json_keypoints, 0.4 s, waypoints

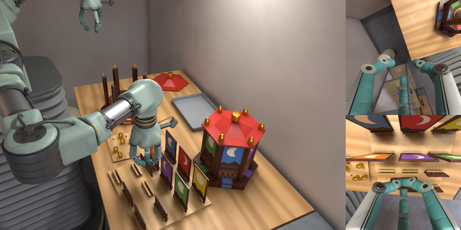R 325 -505 115, 1 0 -100, -54 -84 0, 0, tips 0 -7 146, 6 2 145, -9 6 146. L 450 220 284, 0 0 -100, 0 -100 0, 43, tips 0 30 147, 25 -15 147, -25 -15 147. Base. Camera 60 -1008 713, 46 66 -60, 83 -55 4
{"right": {"points": [324.8, -504.8, 235.1, 330.9, -496.6, 115.1, 320.0, -513.4, 115.1], "thumb": [0.0, -7.2, 145.8], "index": [5.9, 1.9, 144.9], "middle": [-9.0, 5.7, 146.3]}, "left": {"points": [449.9, 219.7, 403.6, 449.9, 188.3, 283.5, 449.8, 251.7, 283.7], "thumb": [0.0, 30.2, 146.8], "index": [25.5, -14.7, 146.9], "middle": [-25.5, -14.7, 146.9]}, "base": [0.0, 0.0, 0.000]}

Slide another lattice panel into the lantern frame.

{"right": {"points": [377.7, -400.3, 311.8, 386.5, -383.7, 191.8, 366.5, -416.1, 191.9], "thumb": [0.0, 11.8, 133.8], "index": [-16.6, -9.6, 127.4], "middle": [16.5, -9.8, 126.8]}, "left": {"points": [450.9, 219.9, 403.1, 450.6, 188.2, 283.1, 450.6, 251.8, 283.1], "index": [25.7, -15.0, 147.0], "middle": [-25.8, -14.9, 147.0]}}
